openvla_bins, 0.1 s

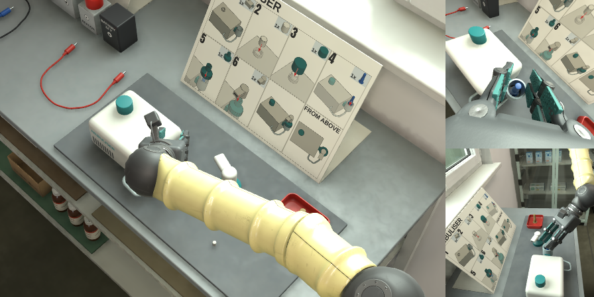R -103 -12 1498, 10 -22 97, 99 12 -7, 36. Camera 1366, 1 -57 -82

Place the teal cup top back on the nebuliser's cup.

128 128 127 128 128 128 87
